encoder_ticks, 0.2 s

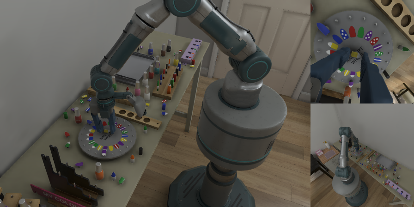R joints -52 44 100 2 41 -74, 359 436 856, -7 -5 -100, -82 -57 9, 34. Torso joints 189. Base. Camera -248 969 1672, 46 -61 -64, -78 -63 5
1452,2545,3182,2074,2519,1205,34,189,0,0,2048

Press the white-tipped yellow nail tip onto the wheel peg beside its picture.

1452,2555,3178,2072,2514,1198,34,189,0,0,2048
